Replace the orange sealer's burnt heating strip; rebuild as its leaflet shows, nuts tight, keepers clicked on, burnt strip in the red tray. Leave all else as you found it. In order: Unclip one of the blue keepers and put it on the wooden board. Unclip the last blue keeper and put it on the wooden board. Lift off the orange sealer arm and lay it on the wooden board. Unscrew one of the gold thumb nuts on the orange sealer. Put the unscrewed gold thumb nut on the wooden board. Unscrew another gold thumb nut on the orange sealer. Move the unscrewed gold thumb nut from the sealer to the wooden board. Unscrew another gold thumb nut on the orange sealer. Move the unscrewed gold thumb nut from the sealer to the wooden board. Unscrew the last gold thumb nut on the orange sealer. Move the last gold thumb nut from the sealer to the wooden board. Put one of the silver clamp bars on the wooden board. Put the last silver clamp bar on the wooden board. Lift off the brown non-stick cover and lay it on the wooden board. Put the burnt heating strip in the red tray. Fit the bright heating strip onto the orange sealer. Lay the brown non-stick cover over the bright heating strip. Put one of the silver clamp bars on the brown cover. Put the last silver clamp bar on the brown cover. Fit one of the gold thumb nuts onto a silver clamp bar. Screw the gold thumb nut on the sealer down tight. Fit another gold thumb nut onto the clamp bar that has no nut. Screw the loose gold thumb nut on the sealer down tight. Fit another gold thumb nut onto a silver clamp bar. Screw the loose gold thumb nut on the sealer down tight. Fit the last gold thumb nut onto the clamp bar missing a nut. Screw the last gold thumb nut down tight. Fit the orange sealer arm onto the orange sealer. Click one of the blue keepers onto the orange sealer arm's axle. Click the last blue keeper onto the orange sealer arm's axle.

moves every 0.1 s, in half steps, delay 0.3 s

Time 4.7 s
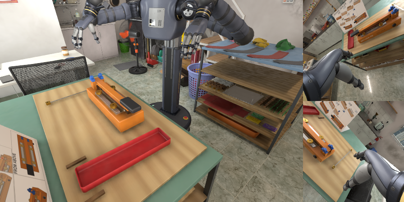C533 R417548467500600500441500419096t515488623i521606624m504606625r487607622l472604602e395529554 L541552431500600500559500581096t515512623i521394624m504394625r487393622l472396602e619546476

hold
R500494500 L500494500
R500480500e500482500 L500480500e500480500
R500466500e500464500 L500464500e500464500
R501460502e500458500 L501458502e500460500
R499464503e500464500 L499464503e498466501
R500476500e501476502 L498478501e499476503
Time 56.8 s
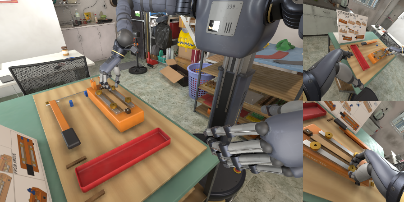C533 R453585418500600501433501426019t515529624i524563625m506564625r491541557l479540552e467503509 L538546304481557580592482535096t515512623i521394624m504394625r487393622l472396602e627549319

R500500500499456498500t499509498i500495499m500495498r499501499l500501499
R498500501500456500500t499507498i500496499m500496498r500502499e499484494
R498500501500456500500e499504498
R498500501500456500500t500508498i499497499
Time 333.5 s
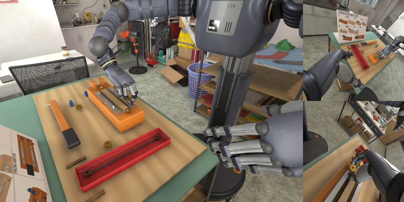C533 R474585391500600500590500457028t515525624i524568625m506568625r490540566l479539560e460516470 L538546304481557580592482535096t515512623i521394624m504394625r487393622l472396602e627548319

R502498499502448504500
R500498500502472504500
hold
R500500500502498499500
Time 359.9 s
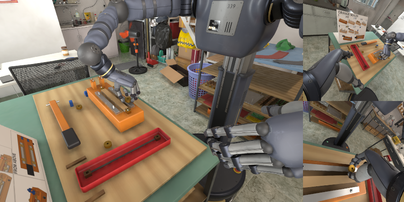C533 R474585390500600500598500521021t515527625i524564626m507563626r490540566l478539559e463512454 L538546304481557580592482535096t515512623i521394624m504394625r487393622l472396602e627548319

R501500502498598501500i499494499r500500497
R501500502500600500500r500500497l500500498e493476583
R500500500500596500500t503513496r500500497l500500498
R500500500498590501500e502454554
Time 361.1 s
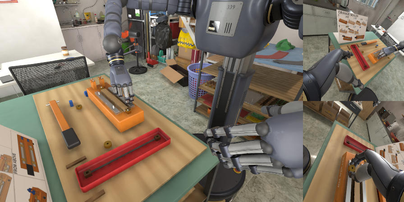C533 R474586391500600500532500405018t515529624i524563625m505563625r490541557l478542552e461496480 L538546304481557580592482535096t515512623i521394624m504394625r487393622l472396602e627549318

R500500500500520500500e511456467
R501500502502522499500e506478485
R503500501502528499500
R503500501500536500500
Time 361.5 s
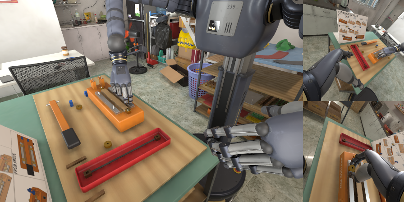C533 R474586391500600500517500401019t514529624i524563625m507563625r490543556l478542551e463485474 L538546304481557580592482535096t515512623i521394624m504394625r487393622l472396602e627549318

R500498500498540501500
R500498500500540500500
R500500500500540500500
R500500500500558500500t504513497m499492497e496540497
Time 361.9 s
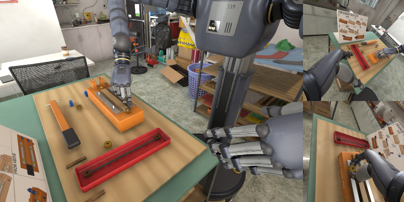C533 R474586391500600500494500400019t513529624i524563625m507564625r490543556l478542551e461494481 L538546304481557580592482535096t515512623i521394624m504394625r487393622l472396602e627549319

R500498500500584500500
R500500500500598500500e498542446
R500500500500602500500
R502498499501574502500
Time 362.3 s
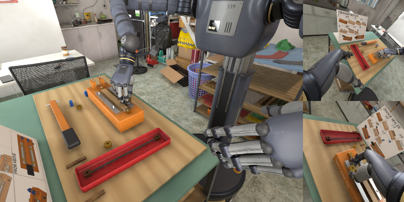C533 R474586391500600500456500410019t514529624i524563625m506563625r490543556l478542551e460503480 L538546304481557580592482535096t515512623i521394624m504394625r487393622l472396602e627548319

hold
R500498500t507514497
R498498501500502500500
hold
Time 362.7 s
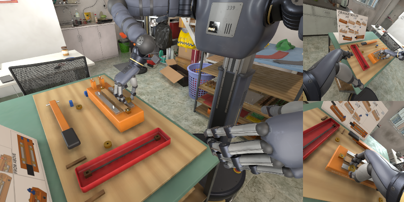C533 R474586390500600500413500451018t512529624i524562625m506563625r490543556l478542551e460509470 L538546304481557580592482535096t515512623i521394624m504394625r487393622l472396602e626549318

Rt506514496i498494498
R500498500500508500500t506522493i498490497m500489496
R500498500500520500500t507525491i498489496m500488495e502496478
R500500500500538500500
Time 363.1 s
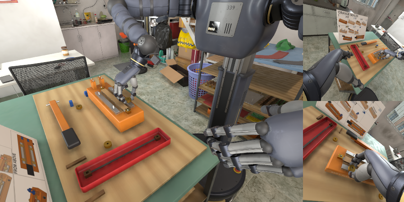C533 R474586391500600500412500452018t514529624i524563625m506563625r490543556l478542551e460509470 L538546304481557580592482535096t515512623i521394624m504394625r487393622l472396602e626549318

R499500498500554500500
R499498498502562499500i498489496
R500498500503562501500
R500500500501560502500e513518452
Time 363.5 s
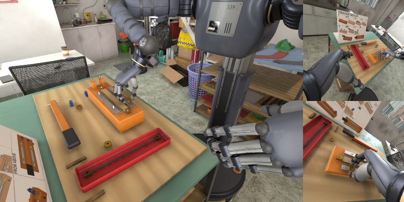C533 R474586391500600499404500471017t514530624i524562625m506563625r490543556l478542551e461511463 L538546304481557580592482535096t515512623i521394624m504394625r487393622l472396602e627549318

R500498500500560500500
R500498500500558500500t511524492m499487495e513514461
R501500502500554500500e513500461
R501498502500538500500t513524491i497489496e508486473
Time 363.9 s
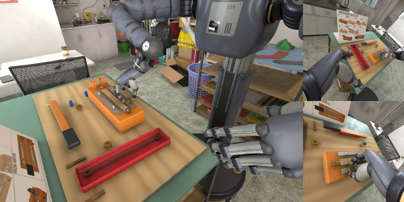C533 R474586390500600500401500516017t511530624i524562625m507563625r490543556l478542551e463515453 L538546304481557580592482535096t515512623i521394624m504394625r487393622l472396602e627549318

R500498500500516500500
hold
Rt515524491i498488496
R500498500500502500500
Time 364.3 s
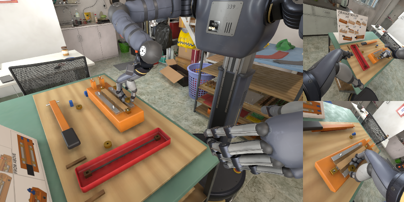C533 R474586391500600500412500547016t510531624i524562625m506562625r490543556l478542551e465514448 L538546304481557580592482535096t515512623i521394624m504394625r487393622l472396602e627549318

R499498498500510500500e502494492
R499500498500524500500e507488480
R499500498500548500500e512486468
R499498498500572500500t516524491
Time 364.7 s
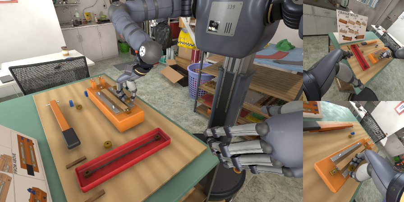C533 R474586391500600500413500550016t511531624i524562625m506562625r490543556l478542551e465514447 L538546304481557580592482535096t515512623i521394624m504394625r487393622l472396602e627549318

R498498496500570500500
R498500496500552500500e508542493
R496500497500532500500e505546502
Ri496485495
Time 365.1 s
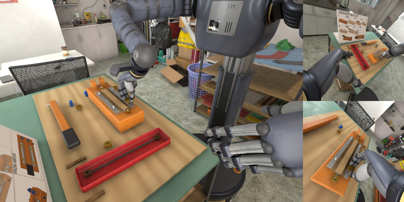C533 R475586391499600500443500582016t511531624i524563625m506562625r490543556l478542551e468514441 L538546304481557580592482535096t515512623i521394624m504394625r487393622l472396602e627549319

R495500498
hold
R499500498500500500500
hold
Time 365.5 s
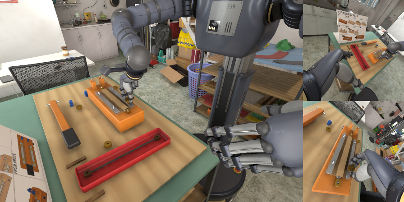C533 R475586391500600501454499589015t510532624i524563625m506561625r490543556l478542551e468520442 L538546304481557580592482535096t515512623i521394624m504394625r487393622l472396602e627549319

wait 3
R500500500500500500500
hold
hold
Rm500491496
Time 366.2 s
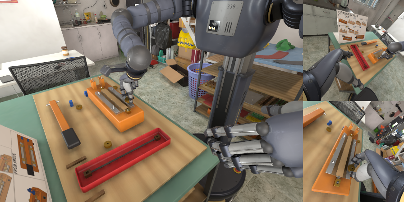C533 R475586391499600501453499588015t511532624i524564625m506560625r490543556l478542551e468520442 L538546304481557580592482535096t515512623i521394624m504394625r487393622l472396602e627549319

R500500500500500500500
hold
hold
hold
Rt512517495i497489497m500494497
